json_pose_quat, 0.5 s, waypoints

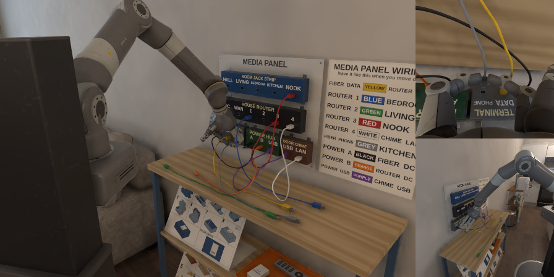R 714 -242 106, 35 -15 -93, 49 87 5, 8, tips 0 -17 158, 30 127 155, 0 14 160, -30 126 155. Base. Camera -561 -465 582, 92 23 -33, 23 -97 -3
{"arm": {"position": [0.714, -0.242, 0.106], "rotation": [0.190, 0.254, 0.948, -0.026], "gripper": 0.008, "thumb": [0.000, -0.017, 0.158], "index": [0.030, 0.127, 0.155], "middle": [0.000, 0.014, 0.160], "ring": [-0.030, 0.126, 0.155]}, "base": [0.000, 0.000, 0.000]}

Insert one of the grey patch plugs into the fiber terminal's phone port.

{"arm": {"position": [0.729, -0.251, 0.111], "rotation": [0.194, 0.254, 0.947, -0.025], "gripper": 0.000, "thumb": [0.000, -0.009, 0.153], "middle": [0.000, 0.003, 0.154], "ring": [-0.030, 0.126, 0.156]}}
